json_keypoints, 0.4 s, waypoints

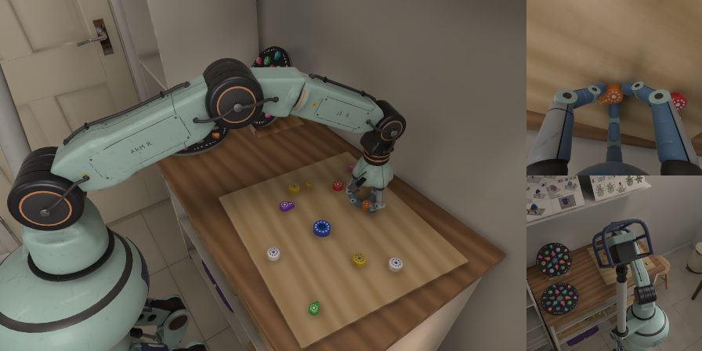R 621 -191 28, 0 0 -100, 24 97 0, 27, tips 0 -21 147, 18 10 147, -19 11 147. Base. Camera 66 -633 721, 37 66 -66, 85 -52 -5
{"arm": {"points": [621.2, -190.3, 148.0, 615.6, -213.3, 28.1, 627.0, -167.7, 28.0], "thumb": [0.0, -21.4, 146.9], "index": [18.2, 10.4, 147.0], "middle": [-19.3, 10.8, 146.8]}, "base": [0.0, 0.0, 0.000]}

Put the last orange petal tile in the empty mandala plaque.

{"arm": {"points": [621.3, -190.4, 148.3, 618.1, -203.9, 28.3, 624.8, -177.3, 28.3], "thumb": [0.0, -5.8, 140.4], "index": [-0.1, -0.4, 137.3], "middle": [-0.6, 0.9, 137.5]}, "base": [0.0, -0.2, 0.000]}
